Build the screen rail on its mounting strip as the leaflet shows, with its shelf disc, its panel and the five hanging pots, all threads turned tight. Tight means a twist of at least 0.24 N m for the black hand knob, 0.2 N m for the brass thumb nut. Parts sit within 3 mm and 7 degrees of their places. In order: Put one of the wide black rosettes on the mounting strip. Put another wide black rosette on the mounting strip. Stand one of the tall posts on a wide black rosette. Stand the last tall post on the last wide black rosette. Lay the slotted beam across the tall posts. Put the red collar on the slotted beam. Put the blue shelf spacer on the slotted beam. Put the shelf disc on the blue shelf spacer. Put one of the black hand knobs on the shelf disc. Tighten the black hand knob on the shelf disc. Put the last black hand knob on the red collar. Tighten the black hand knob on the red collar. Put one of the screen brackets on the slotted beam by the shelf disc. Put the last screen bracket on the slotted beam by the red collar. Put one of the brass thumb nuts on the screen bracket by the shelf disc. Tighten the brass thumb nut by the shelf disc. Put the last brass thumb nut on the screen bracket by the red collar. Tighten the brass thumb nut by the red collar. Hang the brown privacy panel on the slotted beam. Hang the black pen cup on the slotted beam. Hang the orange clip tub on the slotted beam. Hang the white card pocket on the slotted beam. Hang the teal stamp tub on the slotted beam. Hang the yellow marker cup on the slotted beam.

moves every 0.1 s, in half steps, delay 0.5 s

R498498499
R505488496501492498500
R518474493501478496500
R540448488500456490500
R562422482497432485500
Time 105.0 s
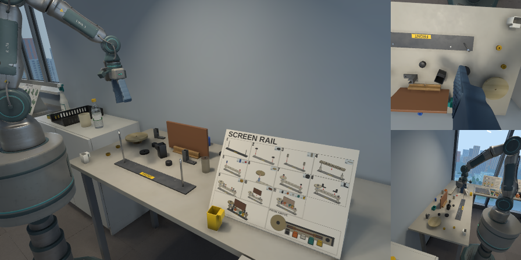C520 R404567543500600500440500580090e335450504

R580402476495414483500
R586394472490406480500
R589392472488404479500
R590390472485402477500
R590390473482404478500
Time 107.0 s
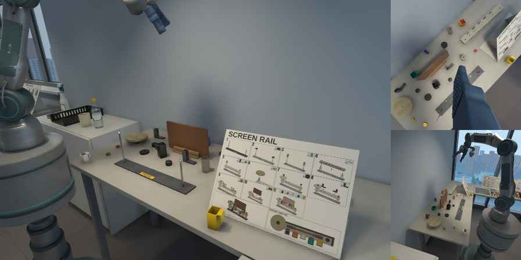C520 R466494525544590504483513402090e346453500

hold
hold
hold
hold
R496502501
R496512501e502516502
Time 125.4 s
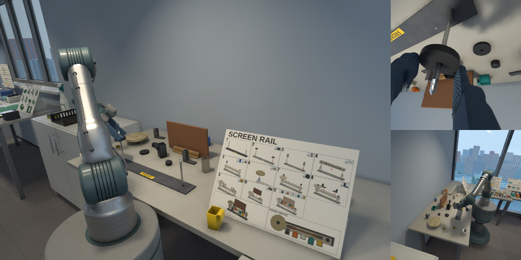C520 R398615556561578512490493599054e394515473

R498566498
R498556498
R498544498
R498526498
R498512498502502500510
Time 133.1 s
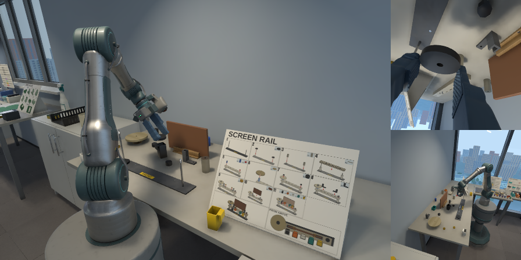C520 R458604521554582480543493590053e421501452

R514514474499506499500
R503508492
R502502496
hold
hold
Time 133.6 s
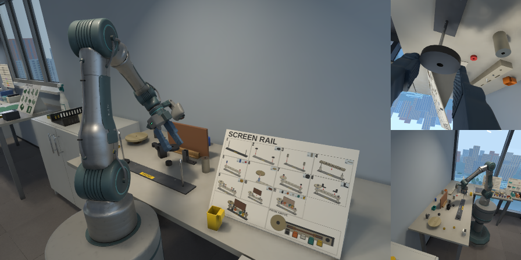C520 R475606493551580467561493579053e425497440

R506500492
R513504485
R519508476
R520512475
R513514482497500500500
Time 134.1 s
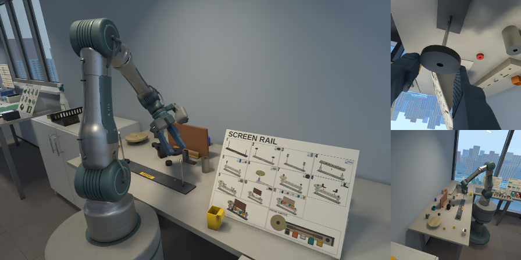C520 R477608490550579466563493577053e426498440

R506514492
R500516497500500500500
R500514497
R500510497
R499506499
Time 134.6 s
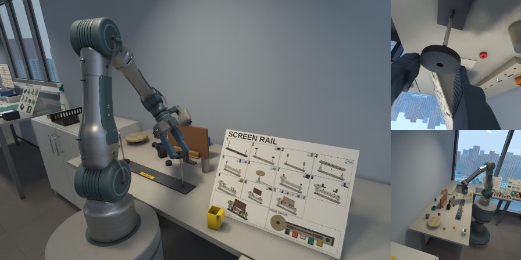C520 R481611486550579465563493577053e427497439

R499502499
hold
hold
R500506497
R500520497
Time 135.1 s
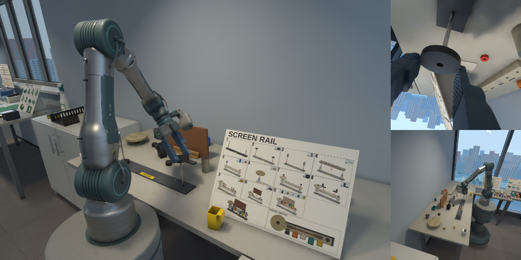C520 R481615485550579465563494577053e428498442

R500540497
R499556499
R499566499
R499570499
R499572499
R499570499
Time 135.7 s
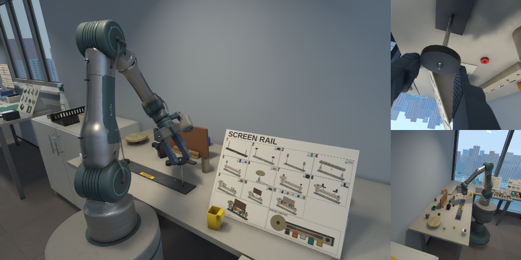C520 R481618485550579465563494577053e428499444

R497560497
R499548496
R500530497
R499514499500500500511
R499502499
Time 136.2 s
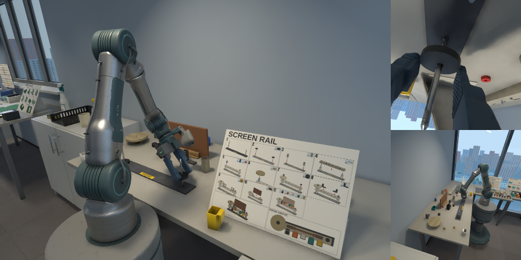C520 R481636485550579465563494577053e433504458

hold
hold
hold
hold
R501494499
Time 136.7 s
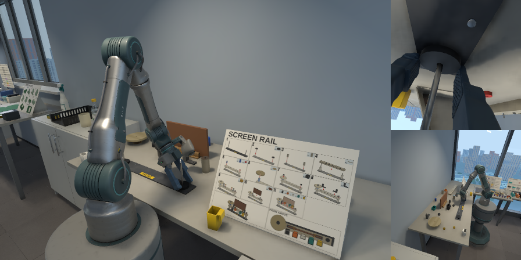C520 R481646485550579465563494577064e436509468

R501486499
R503462500
R503434503500498500485
R504400504
R507378504501498501500
R512366508501496501500
R521372516500490503500
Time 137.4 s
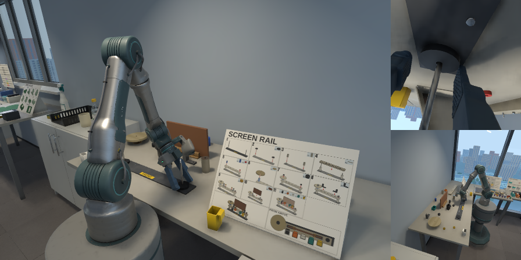C520 R481644485550579465563494577064e435508465

R542404540500480506500
R566442565499470508500
R588480587499460508500
R597506599500454507500
R603520603500450504500
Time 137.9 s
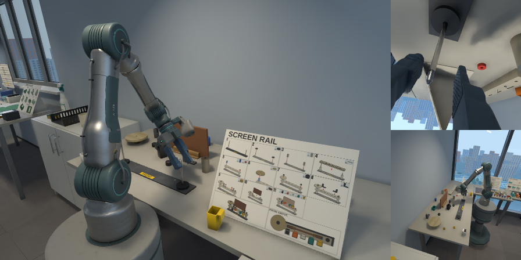C520 R483620487550580467562494578049e430499446

R602524604502448504500
R602522603501448502500
R601522602502448498500
R603524603501448496500
R601524602502448494500
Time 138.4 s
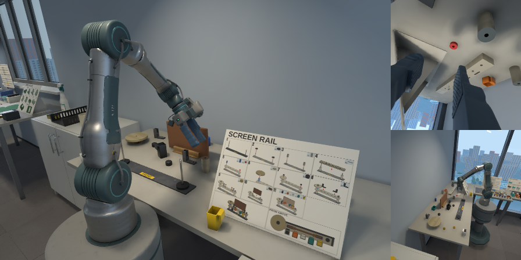C520 R503608508552584483534498594049e436501449

R594526595502454492500
R580530580501460492500
R552530552502472492500
R526524526
R507512509503494497500
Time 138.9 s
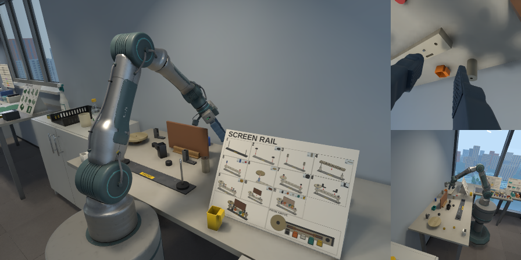C520 R526613532554584504494499600049e448508461

hold
hold
hold
R506510500
R516522504
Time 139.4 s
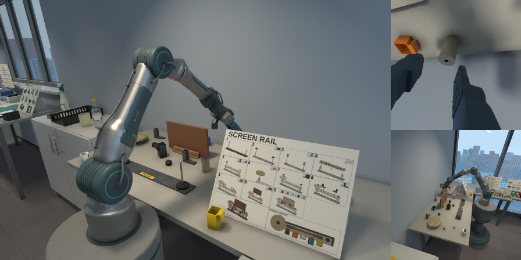C520 R544621549554582519466501594049e459518470

R527540508
R534548511
R536552513
R533548510
R526538505
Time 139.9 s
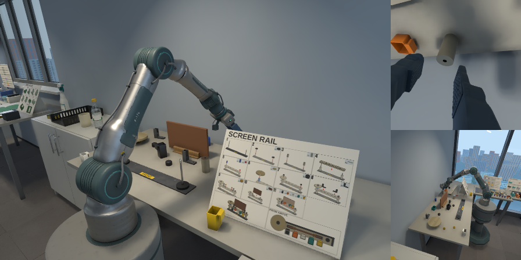C520 R544622549555581521465500594049e460519471

R521526501
R513514499
R508506496
hold
hold
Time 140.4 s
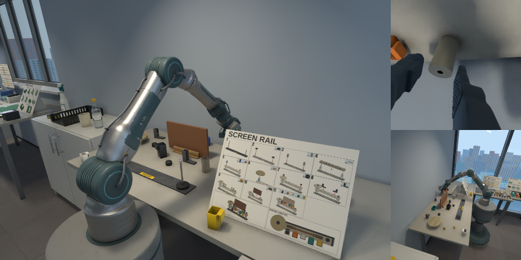C520 R552634553554582520465500594049e467528477

R499496497500500500480
hold
hold
R499498497
hold
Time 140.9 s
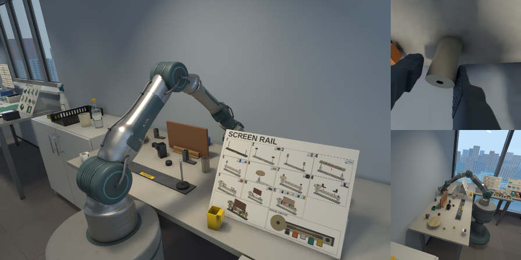C520 R556639553554581521465500594049e470532478

hold
R499490497
R497478497
R486452497
R473426499500502500500
R458400499
R446386497
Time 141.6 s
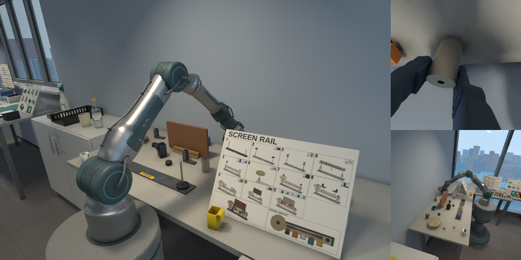C520 R556639553554581520465500594037e470532478

R433384497500504500490
R422388498
R411398499499504502500
R404404497499504502500
R397414499499506502500
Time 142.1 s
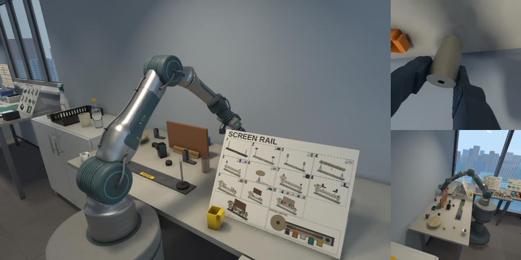C520 R551625553555581520465500594036e464524474

R391428498500506500500
R381452499500506500500
R373470498499506502500
R368484498498506501500
R366490498498506501500
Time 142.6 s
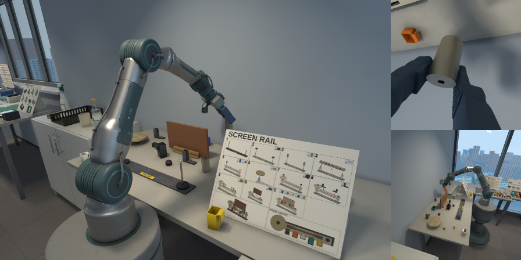C520 R531598553555581519468500595036e449511464

R364492499500506500500
R364492498500508500500
R365492497500508502500
R365494500500506502500
R365492499500506502500
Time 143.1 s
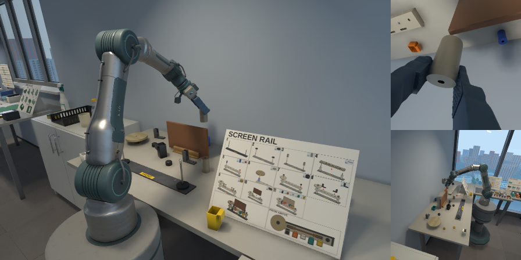C520 R500587553556581515473500596036e434504457

R364492498500506500500
R364492500500506500500
R364492497500506500500
R364492499500506502500
R363494498500508502500
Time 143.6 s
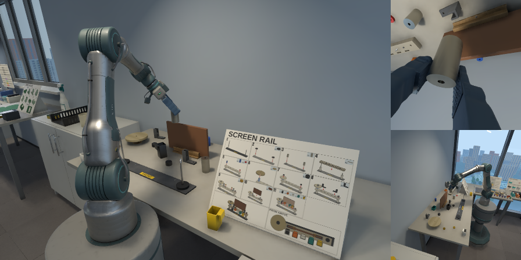C520 R465586553557581512479500598036e423502455

R363494499500508500500
R369498500500506500500
R387510498500504500500
R412520498500504500500
R446522496
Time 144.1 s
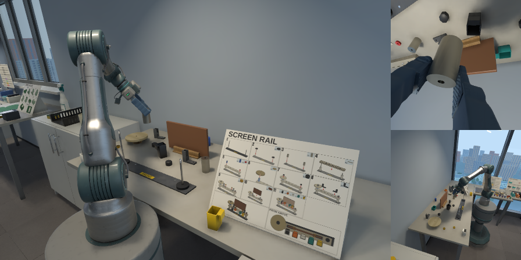C520 R431584553558581509484500599036e412504458

R474518497
hold
hold
hold
R500500498
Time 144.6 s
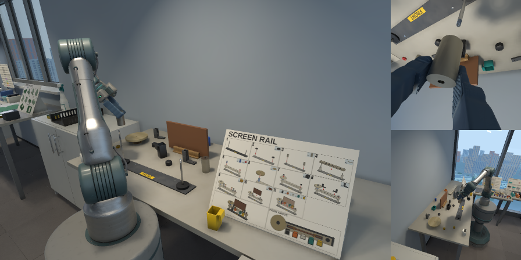C520 R400586554558581506489500599036e400509465

R500504498
R500510498
R500512496498502500500
R500514496
R500514498
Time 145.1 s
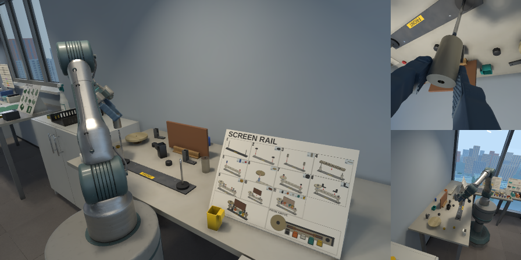C520 R397588554558581506490500599036e398510466

R500510498
R498504496
R498500496
hold
R500496498
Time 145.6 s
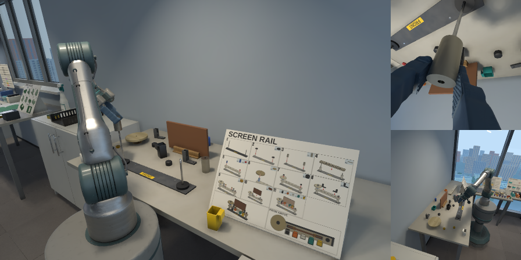C520 R397592554558581505491501600036e398511467

hold
hold
hold
hold
R500496496
hold
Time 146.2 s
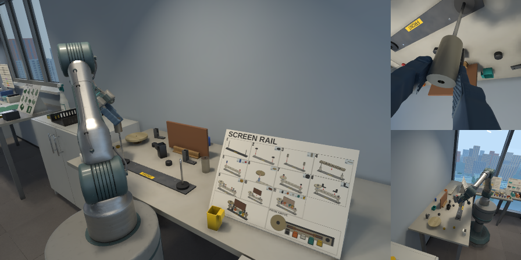C520 R397594554558581505491501600036e397511468

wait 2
R498506496
R498520496
R498544496
R500560498
R500572498
R498574498
R498576496
R498574496
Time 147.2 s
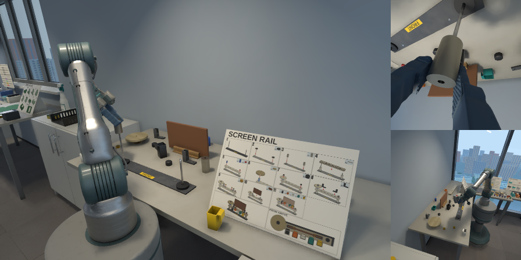C520 R398596553558581505491501600036e397511468

R498574496
R500572498
R500564498
R500550498
R498530496
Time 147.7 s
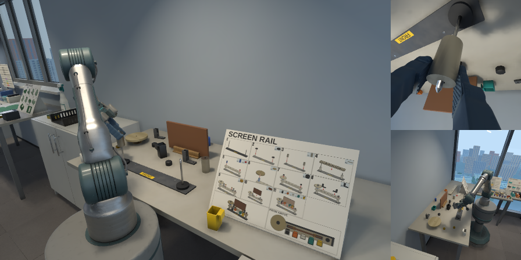C520 R398614553558581505491501600036e394516474

R498516496502500502510
hold
hold
R500498498
hold
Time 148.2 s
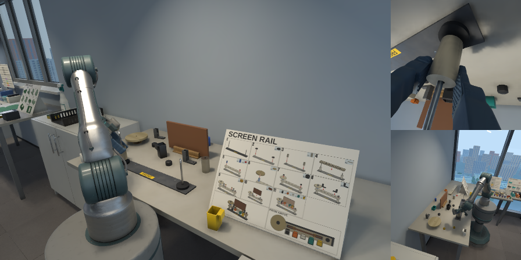C520 R398634553558581504491501600036e391523481

hold
hold
R500494498
R500488500
R500472500
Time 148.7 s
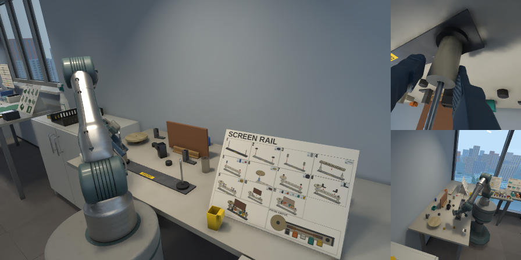C520 R397635553557582505491500600046e391523481

R500454500
R500430498
R504410496500500500503
R509388495502502500500
R515376493502504502500
R529384488504508504500
